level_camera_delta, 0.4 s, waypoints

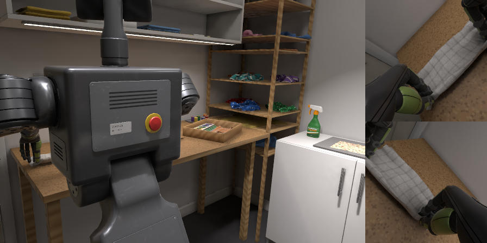R -475 425 1199, 0 100 0, -85 0 53, 0, tips 14 43 124, 23 52 126, 4 51 125, -12 47 122, -28 49 109. L -613 424 1069, 0 100 0, 50 0 -87, 0, tips 17 -41 125, 21 -51 126, 8 -48 125, -13 -47 122, -28 -49 109. Base. Camera 453, 1 22 98, 100 -3 0

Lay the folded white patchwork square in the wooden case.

R512383518501490500500t506534482i496477489m501490495r500501500l500500500 L530377509501490501500t503464481i497523489m497510495r500500500l500500500 B500500500
